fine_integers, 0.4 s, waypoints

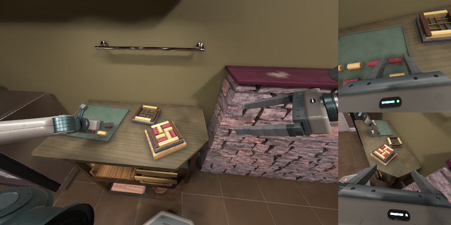R 475 -166 1098, 35 68 -65, 92 -39 8, 128. L 521 527 843, 71 5 -70, 8 -100 0, 61. Base. Camera 135 21 1368, 73 18 -66, 24 -97 0
47517,-16649,109764,-20895,-14349,-10318,12800,52062,52696,84288,-28736,-1115,-11956,6112,0,0,0

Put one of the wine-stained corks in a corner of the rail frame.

47522,-16648,109746,-20891,-14345,-10322,12800,52051,52726,84247,-28734,-1108,-11954,4312,2,-5,-2
